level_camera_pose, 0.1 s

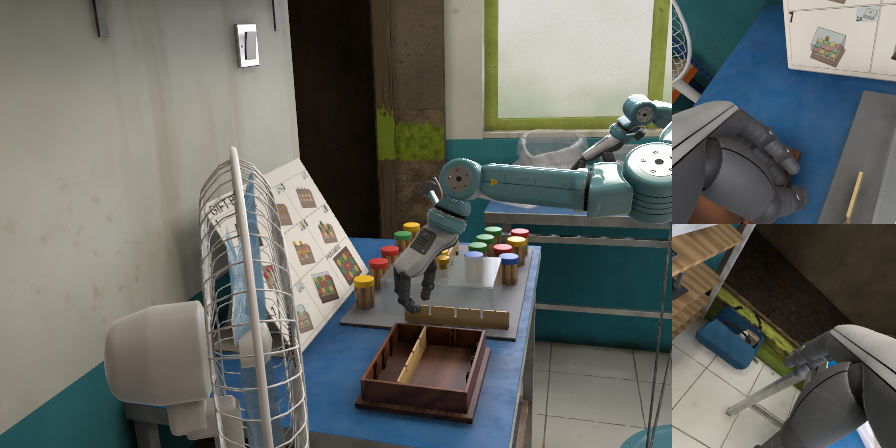R 680 431 1720, 5 100 -2, -91 6 41, 96, tips 15 -12 123, 21 106 124, 4 106 125. L 116 442 1044, 8 95 31, 79 -25 55, 13, tips 15 -33 124, 21 -61 125, 4 -61 125. Base. Camera 1300, -2 28 96, 100 6 0
R670608680505600498409506541096t500500500i500500500m500500500 L529610511508595531579475555013t500500500i500500500m500500500 B500500500

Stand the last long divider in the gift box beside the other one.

L529610513510593536569468565013m500501500
